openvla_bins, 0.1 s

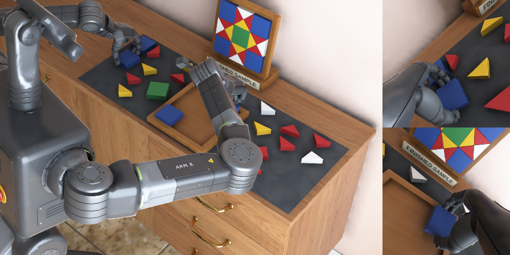R 97 -60 1791, 0 69 72, 65 -55 52, 54, tips 15 14 124, 24 83 126, 6 82 125, -10 43 57, -22 41 52. L -200 -223 1979, 1 70 72, -71 51 -49, 57, tips 15 -10 125, 24 -83 126, 6 -82 126, -10 -40 66, -21 -39 60. Camera 1292, 0 -69 -72

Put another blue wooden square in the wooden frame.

129 130 130 128 128 128 103 128 128 128 128 128 128 128 128 128 128 128 128 128 128 128 128 128 128 128 128 128 139 128 126 128 128 131 128 128 131 128 128 128 128 128 128 128
